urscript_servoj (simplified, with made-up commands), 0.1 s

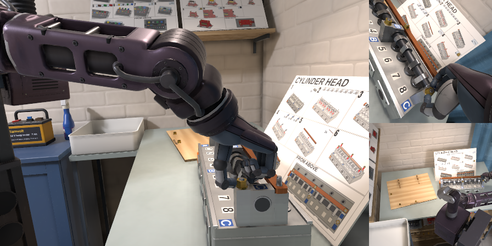R joints 96 136 -104 80 110 -49 -40, 79 -657 128, 0 0 -100, 90 -44 0, 10, tips 15 23 90, 14 56 92, 5 37 62, -8 33 55, -18 33 50. Torso joints 695. Base. Camera -214 -808 294, 74 64 -21, 65 -76 -5
servoj([1.6822, 2.3819, -1.8203, 1.3948, 1.9204, -0.8465, -0.6984])
rq_move(222)
set_thumb([0.015, 0.023, 0.090])
set_index([0.014, 0.056, 0.092])
set_middle([0.005, 0.037, 0.062])
set_ring([-0.008, 0.033, 0.055])
set_little([-0.018, 0.033, 0.050])
set_torso([0.695])
set_base([0.000, 0.000, 0.0000])

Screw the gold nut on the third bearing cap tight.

servoj([1.7433, 2.3523, -1.8067, 1.2990, 1.9807, -0.9757, -0.9096])
set_thumb([0.014, 0.024, 0.090])
set_index([0.014, 0.056, 0.091])
set_little([-0.018, 0.033, 0.051])
